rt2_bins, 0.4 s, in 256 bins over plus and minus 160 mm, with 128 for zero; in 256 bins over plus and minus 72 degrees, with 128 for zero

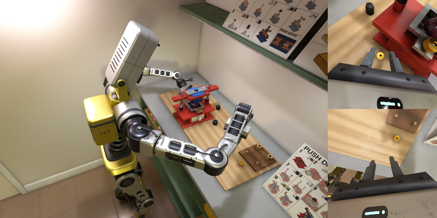R 512 -280 185, 0 0 -100, 50 -86 0, 40. L 581 225 60, 35 -62 -71, -87 -49 0, 40. Base. Camera -76 -742 987, 30 68 -66, 91 -41 0

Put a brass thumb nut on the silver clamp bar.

0 128 128 128 128 128 128 162 128 128 113 128 128 128 162 128 128 128
